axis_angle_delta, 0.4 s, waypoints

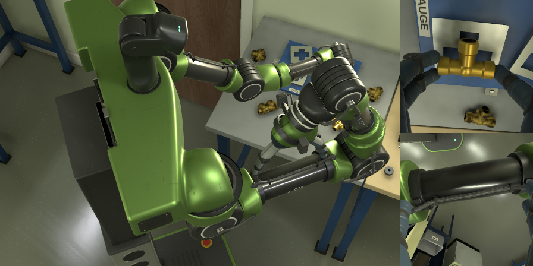R 271 -206 1539, 0 0 -100, 100 0 0, 126, tips 0 -75 146, 12 74 147, -12 74 147. L 738 298 936, 0 -2 -100, 69 72 -1, 59, tips 0 38 145, 12 -37 147, -12 -38 147. Base. Camera -28 -664 2531, 13 50 -85, 94 -33 -5

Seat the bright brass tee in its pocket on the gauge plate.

right position: 0.0 0.0 0.0; rotation: 0.39 -0.92 0.00 0.1
left position: -0.1 0.2 -0.1; rotation: 0.14 0.36 -0.92 0.1; gripper: 4.4; thumb: 0.0 -1.4 -0.2; index: 0.0 1.1 -0.1; middle: 0.0 1.1 -0.1
base: 0.0 0.0 0.0
